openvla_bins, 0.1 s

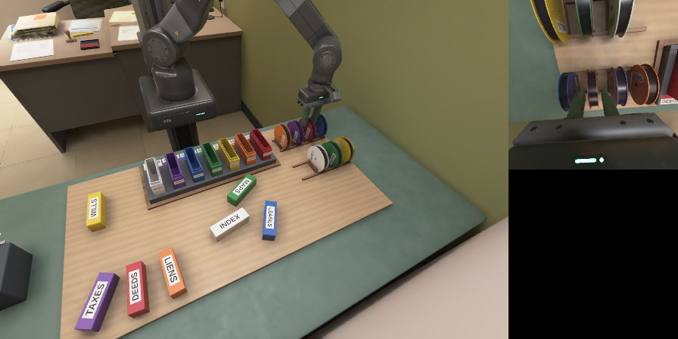R 193 -171 806, -5 66 75, -90 30 -32, 30. Base. Camera 575, 4 -66 -75

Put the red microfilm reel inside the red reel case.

128 128 128 128 128 128 35 128 128 128
